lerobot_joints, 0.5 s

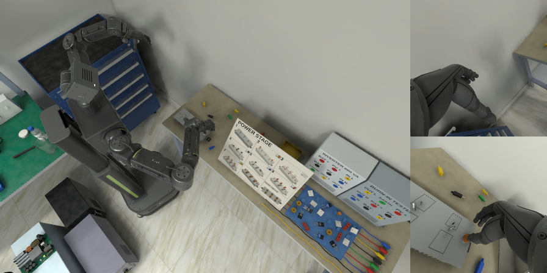R joints 83 66 -96 120 49 -59 61, 504 -238 70, -1 0 -100, 99 10 -1, 26, tips 14 19 106, 21 57 105, 5 58 105, -8 34 55, -18 33 50. L joints 144 79 -116 119 89 -81 40, 450 330 312, 0 0 -100, -100 0 0, 81, tips 13 10 103, 18 -89 104, 3 -90 105, -11 -90 102, -24 -88 86. Torso joints 681. Base. Camera 181 -810 1211, 22 42 -88, 82 -57 -7
{"right_j1.pos": 83.3, "right_j2.pos": 66.1, "right_j3.pos": -96.5, "right_j4.pos": 120.1, "right_j5.pos": 49.5, "right_j6.pos": -58.8, "right_j7.pos": 60.6, "right_grip.pos": 32, "right_thumb_x.pos": 13.9, "right_thumb_y.pos": 19.4, "right_thumb_z.pos": 106.2, "right_index_x.pos": 20.5, "right_index_y.pos": 57.2, "right_index_z.pos": 104.9, "right_middle_x.pos": 5.3, "right_middle_y.pos": 57.7, "right_middle_z.pos": 105.0, "right_ring_x.pos": -8.3, "right_ring_y.pos": 34.1, "right_ring_z.pos": 55.1, "right_little_x.pos": -18.1, "right_little_y.pos": 33.1, "right_little_z.pos": 49.8, "left_j1.pos": 144.2, "left_j2.pos": 78.6, "left_j3.pos": -115.6, "left_j4.pos": 119.3, "left_j5.pos": 88.8, "left_j6.pos": -80.8, "left_j7.pos": 40.1, "left_grip.pos": 100, "left_thumb_x.pos": 12.6, "left_thumb_y.pos": 10.4, "left_thumb_z.pos": 103.3, "left_index_x.pos": 17.7, "left_index_y.pos": -89.1, "left_index_z.pos": 104.2, "left_middle_x.pos": 3.4, "left_middle_y.pos": -89.5, "left_middle_z.pos": 105.2, "left_ring_x.pos": -10.5, "left_ring_y.pos": -90.1, "left_ring_z.pos": 102.1, "left_little_x.pos": -23.7, "left_little_y.pos": -87.9, "left_little_z.pos": 85.7, "t1.pos": 681.4, "forward.pos": 0.0, "left.pos": 0.0, "turn_left.pos": 0.0}

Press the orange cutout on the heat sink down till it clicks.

{"right_j1.pos": 81.1, "right_j2.pos": 68.4, "right_j3.pos": -96.9, "right_j4.pos": 124.4, "right_j5.pos": 45.4, "right_j6.pos": -59.0, "right_j7.pos": 63.7, "right_grip.pos": 30, "right_thumb_x.pos": 13.0, "right_thumb_y.pos": 20.1, "right_thumb_z.pos": 104.4, "right_index_x.pos": 20.5, "right_index_y.pos": 56.6, "right_index_z.pos": 104.8, "right_middle_x.pos": 5.3, "right_middle_y.pos": 57.8, "right_middle_z.pos": 105.0, "right_ring_x.pos": -8.3, "right_ring_y.pos": 34.0, "right_ring_z.pos": 54.5, "right_little_x.pos": -17.9, "right_little_y.pos": 33.2, "right_little_z.pos": 49.2, "left_j1.pos": 144.2, "left_j2.pos": 78.7, "left_j3.pos": -115.6, "left_j4.pos": 119.5, "left_j5.pos": 88.7, "left_j6.pos": -80.8, "left_j7.pos": 40.2, "left_grip.pos": 100, "left_thumb_x.pos": 12.6, "left_thumb_y.pos": 10.4, "left_thumb_z.pos": 103.3, "left_index_x.pos": 17.7, "left_index_y.pos": -89.1, "left_index_z.pos": 104.2, "left_middle_x.pos": 3.4, "left_middle_y.pos": -89.5, "left_middle_z.pos": 105.2, "left_ring_x.pos": -10.5, "left_ring_y.pos": -90.1, "left_ring_z.pos": 102.1, "left_little_x.pos": -23.7, "left_little_y.pos": -87.9, "left_little_z.pos": 85.7, "t1.pos": 681.9, "forward.pos": -0.1, "left.pos": 0.0, "turn_left.pos": 0.0}
